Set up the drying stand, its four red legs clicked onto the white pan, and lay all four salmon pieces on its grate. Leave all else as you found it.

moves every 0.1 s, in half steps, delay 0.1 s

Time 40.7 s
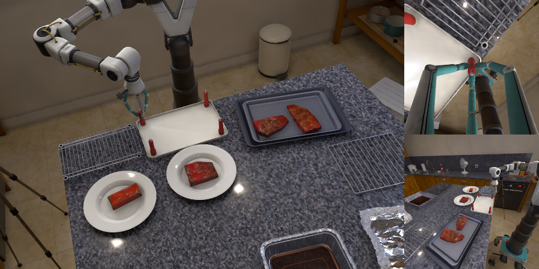C548 R413805557499600501458498591013t500486698i512508698m492506698e333727590

R500526502t500521493i473483488m525484488
R498530502
R500498500500500500500
hold
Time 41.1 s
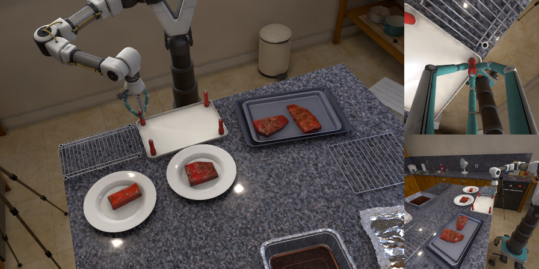C548 R414805557499600501458499591013t500487697i512509698m492507697e333727590

hold
R500502502
hold
hold
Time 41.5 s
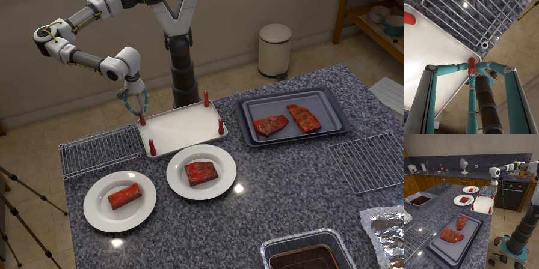C548 R413805557499600501458499591013t500487698i512509698m491507698e333727590

R498500502
R498498502
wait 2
Rt500511497i486491495m513492495
R500500502t500501500i500500501m501500500
Rt500499500i501500500m499500500
R500496502t500499500i501501500m499501500
R500468502t500498499i501501499m499501499
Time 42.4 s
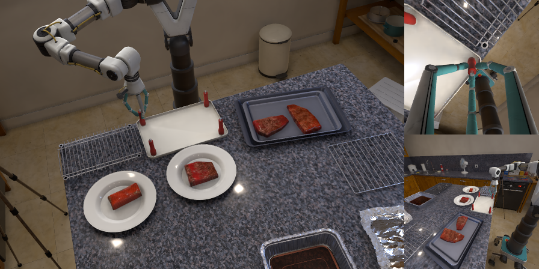C548 R413805557499600501458499591017t500484698i513510699m489507699e333727591

R500434500500502500500t500501499i499500499m501499499
R492412492500510500500t500495500i505502500m495503500
R479412485500520500500t500488501i511505501m486507501
R462440474500530502500t500482501i516507501m482510501
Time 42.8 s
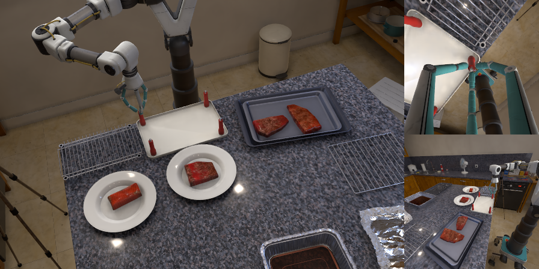C548 R413796556499600501460499592020t500483698i514510698m488508698e332724591

R452470465498538502500t500481501i517509501m482509501
R446492461498544502500t500482501i517509501m484509501
R444502459498546502500t500482500i516509500m485508500
R444506459498546502500t500483500i516509500m485509500
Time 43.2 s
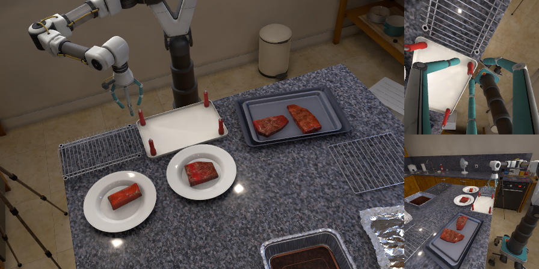C548 R403789549499600501484499599073t500457700i537522700m463521700e328721595

R446512459498546502500t500483500i516509500m485509500
R446516459496546502500t500483500i516509500m484509500
R446518459496546502500t500483500i515508500m484509500
R446520459496546500500t500483500i515508500m485509500
